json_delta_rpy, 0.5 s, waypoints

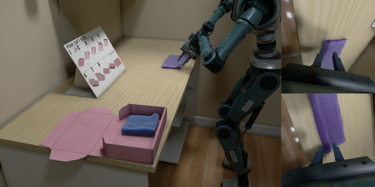R 422 -164 847, 57 17 -80, 82 -2 57, 30. L 424 35 849, 56 -19 -81, 82 -2 57, 30. Base. Camera 142 1682 1441, 29 -85 -44, -95 -31 -2

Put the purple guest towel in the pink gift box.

{"right": {"position": {"x": -6.5, "y": 0.1, "z": 5.6}, "rotation": {"roll": -0.1, "pitch": -0.1, "yaw": 0.0}}, "left": {"position": {"x": -6.4, "y": 0.3, "z": 5.0}, "rotation": {"roll": 0.1, "pitch": -0.1, "yaw": 0.1}}, "base": {"forward": 0.0, "left": 0.1, "turn_left": 0.0}}
